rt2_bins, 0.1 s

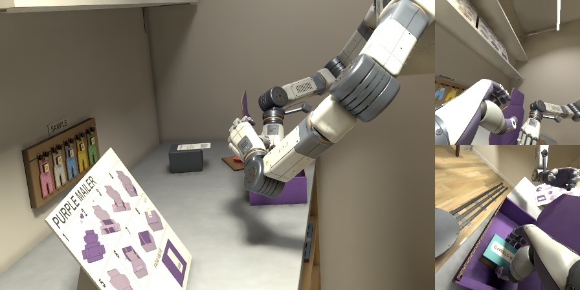R 420 -77 849, 0 0 -100, -2 100 0, 53, tips 16 12 124, 21 80 126, 4 80 125, -13 80 122, -28 77 109. L 442 170 1023, -13 -98 -12, -70 18 -69, 37, tips 15 -21 124, 21 -73 125, 4 -73 125, -13 -74 122, -27 -76 109. Base. Camera 248 1558 1335, 21 -95 -23, -98 -19 -8

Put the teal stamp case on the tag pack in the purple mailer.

0 129 128 124 128 128 128 153 128 128 128 128 128 128 128 128 128 128 128 128 128 128 128 128 128 128 128 128 128 155 128 128 128 128 128 128 128 128 128 128 128 128 128 128 128 128 128 128
